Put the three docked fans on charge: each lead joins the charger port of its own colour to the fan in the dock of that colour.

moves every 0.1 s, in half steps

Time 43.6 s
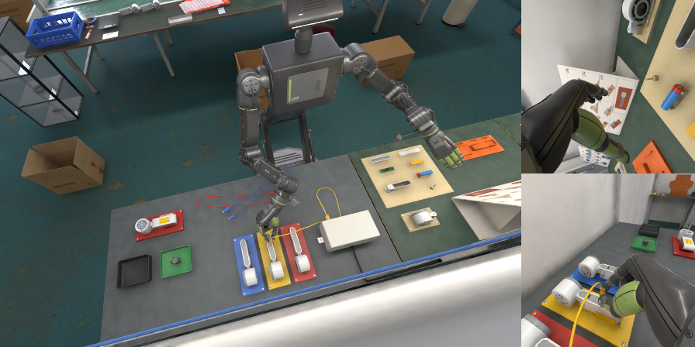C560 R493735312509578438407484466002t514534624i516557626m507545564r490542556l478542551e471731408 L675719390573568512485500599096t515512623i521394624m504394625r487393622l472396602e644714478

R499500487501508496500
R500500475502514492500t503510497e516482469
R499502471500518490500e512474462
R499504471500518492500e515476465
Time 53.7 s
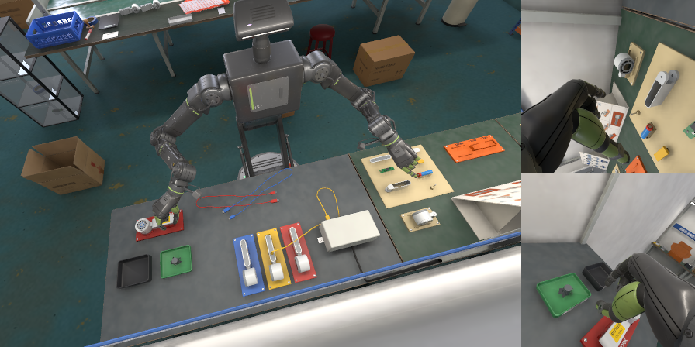C560 R394719321486592464434464434016t515525624i515569625m506543574r490540566l478540559e376706415 L634719381573568512484500599072t515512623i515394624m506456574r490460566l478461560e606714468

B500436501
B500435501
B500436500
B499438501
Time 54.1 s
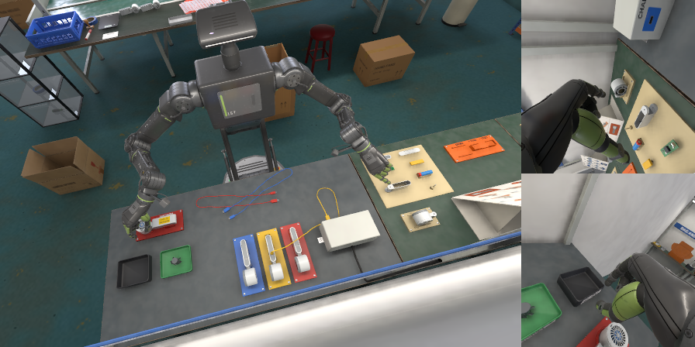C560 R367720314487592464434464434016t515525624i515569625m506543574r490540566l478540559e349706408 L607719374573567512484499599072t515512623i515394624m506456574r490460566l478461560e579714462

B499443501
B500447501
B500453500
B500460500
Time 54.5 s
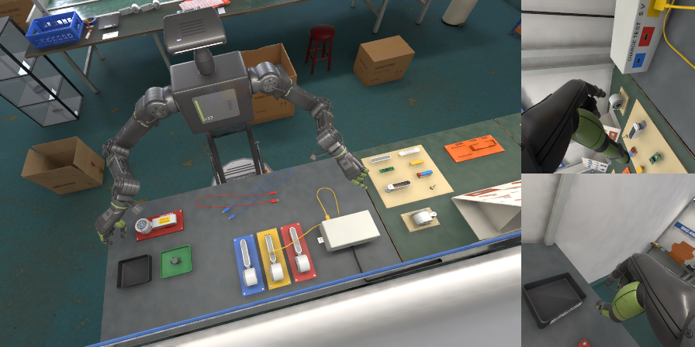C560 R345720308487592464434465434016t515525624i515569625m506543574r490540566l478540559e327706402 L585719369573567512484500599072t515512623i515394624m506456574r490460566l478461560e556714457

R504496501 B500467500
B500474500
B500483500
B500492500
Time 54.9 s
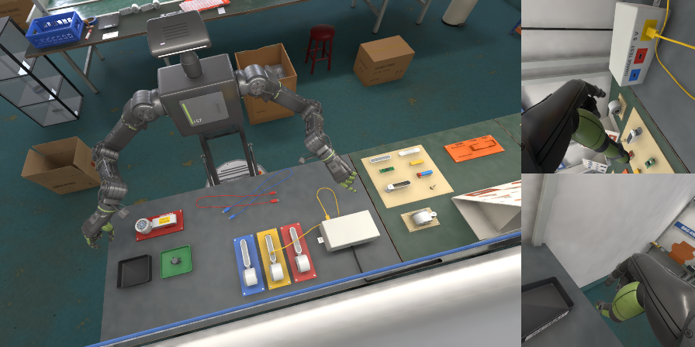C560 R335720306487592464434465434016t515525624i515569625m506543574r490540566l478540559e316706399 L575718367573567512484500599072t515512623i515394624m506456574r490460566l478461560e545714454

hold
hold
hold
hold
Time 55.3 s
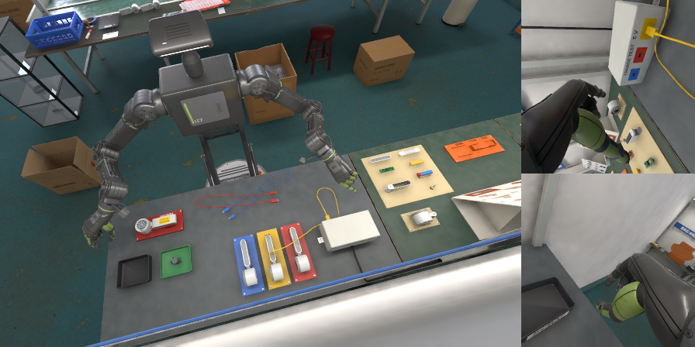C560 R337719306486592464434464434016t515525624i515569625m506543574r490540566l478540559e315706399 L576719367573568512484499599072t515512623i515394624m506456574r490460566l478461560e544714454

hold
hold
hold
hold
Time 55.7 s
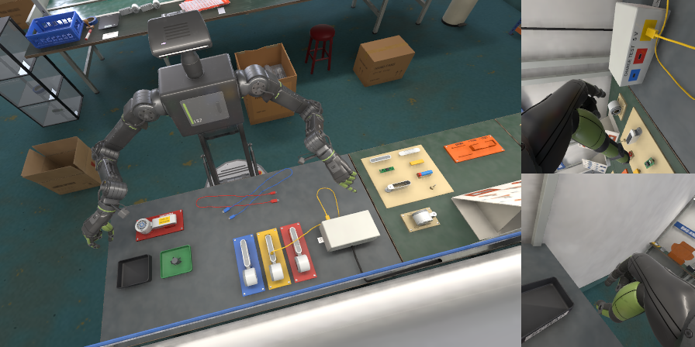C560 R336720306487592464434464434016t515525624i515569625m506543574r490540566l478540559e315706399 L576719367573567512484500599072t515512623i515394624m506456574r490460566l478461560e544714454

L479504501t500498501i500502501
L455510499t500488502i500511502
L431514495t500488501i500512501
L413516492t500488501i500510500
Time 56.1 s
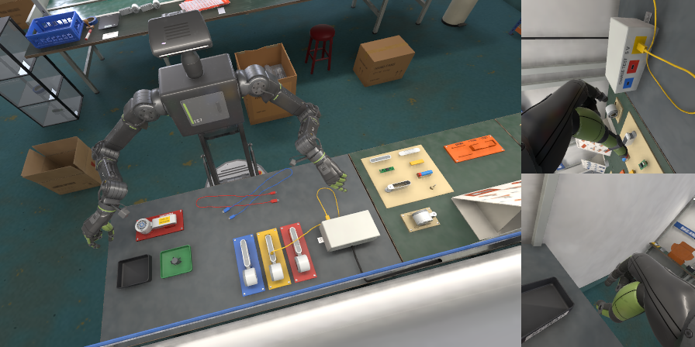C560 R336719306486592464434464434016t515525624i515569625m506543574r490540566l478540559e315706399 L565722366573568512484500599056t515502625i515407627m506456574r490460566l478461560e542717452

L395520492500498502500i500506499
L383526491i500509499
L377528489500498502500t500497498i500511500
L377530489t500493499i500511500
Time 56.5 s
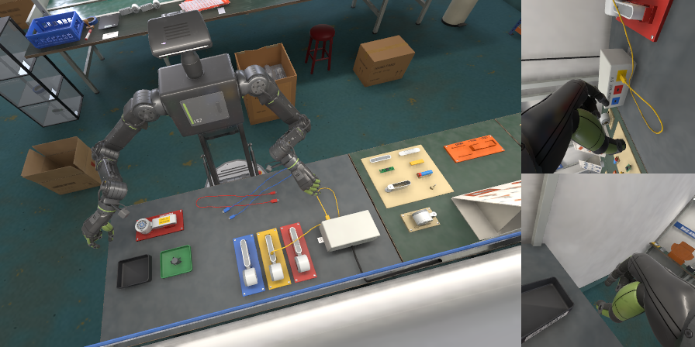C560 R336720306487592464434464434016t515525624i515569625m506543574r490540566l478540559e315706399 L539728364572568513483500598042t515495625i515419626m506456574r490460566l478461560e531726443

L381534490499500504500t500491500i500512500
L382540493499500504500t500489500i500511500
L385548491t500490500i500506500e406542478
L393550491500498502500t500491500i500504500e382546495
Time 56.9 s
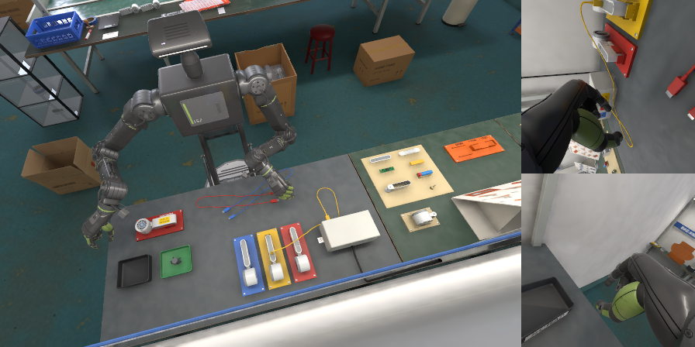C560 R336720306487592464434464434016t515525624i515569625m506543574r490540566l478540559e315706399 L514737361571570513482500598024t515482625i515430626m506456574r490460566l478461560e514735436

L409552493t500498500
L429552496t500490498i501513497m500500499r500500499l501500498e448514503
L453548498500500502500t500496500i500501500m499500500r500499500l501500499e478506505
L473540501t500492499i500506499m500500499
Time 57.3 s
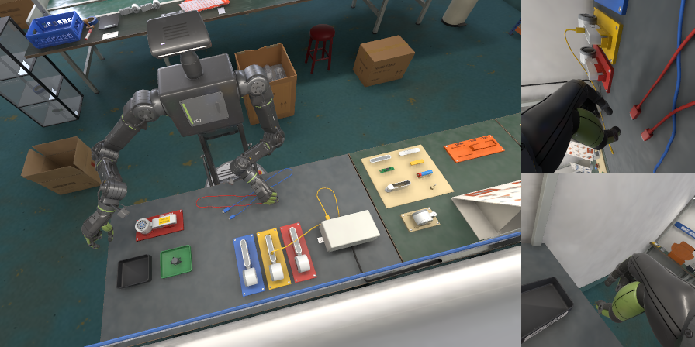C560 R336720306487592464434464434016t515525624i515569625m506543574r490540566l478540559e315706399 L500748360570570513481500598014t515475624i516436625m506456574r490460566l479461559e500739437

L487522501t500500501i499494501m500500501r500500501
hold
hold
hold
hold
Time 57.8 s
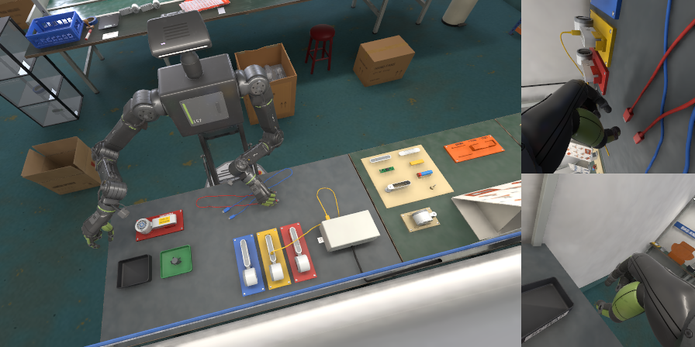C560 R336720306487592464434464434016t515525624i515569625m506543574r490540566l478540559e315706399 L499750360570571513482500598016t515475625i515432625m506456575r490460566l479461559e499740438

hold
L503498503
L505498503
hold
hold
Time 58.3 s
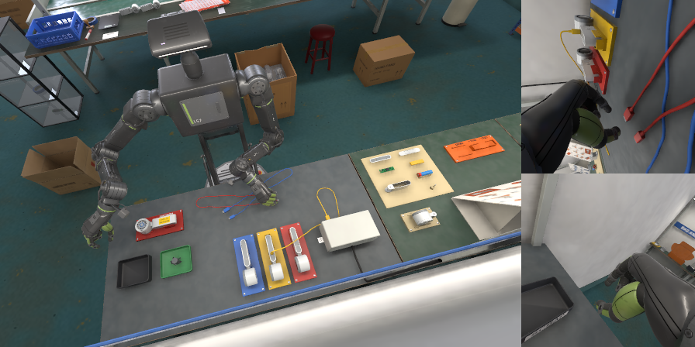C560 R336720306487592464434464434016t515525624i515569625m506543574r490540566l478540559e315706399 L499750360570571513482500598016t515475625i515432625m506456575r490460566l479461559e499740438

hold
L492510500500502500500
L482520499500504500500
L483528502500504500500
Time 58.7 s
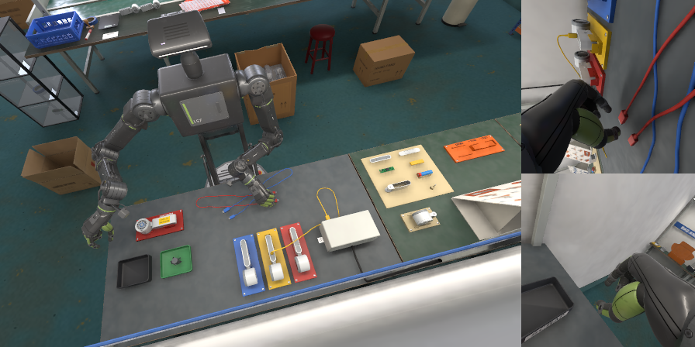C560 R336720306487592464434464434016t515525624i515569625m506543574r490540566l478540559e315706399 L497753360570570512483500599016t515475625i515432625m506456575r490460566l479461559e498740438

L493528502
L500524502
L500516502
hold
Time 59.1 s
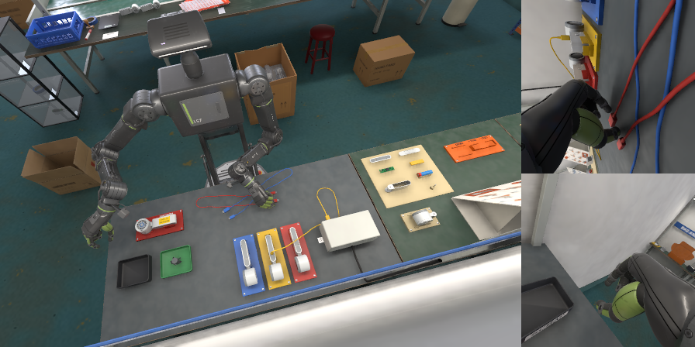C560 R336720306487592464434464434016t515525624i515569625m506543574r490540566l478540559e315706399 L496757360570570512484500599016t514475625i515432625m506456575r490460566l479461559e498740440

L501502502
L502502500500502502500
hold
Lt501500499
L501502502500500500500t501493499i500504500
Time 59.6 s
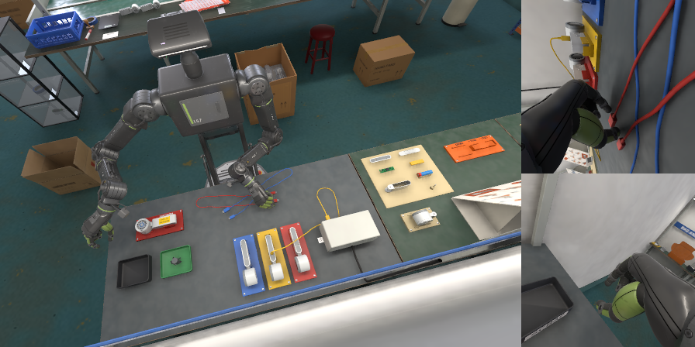C560 R336720306487592464434464434016t515525624i515569625m506543574r490540566l478540559e315706399 L496757360570571511485500599016t514475625i515432625m506456575r490460566l479461559e498740440

L501500502t501494500
Lt501496500i501505500
Lt501496500i501506500
Lt501496500i501506500
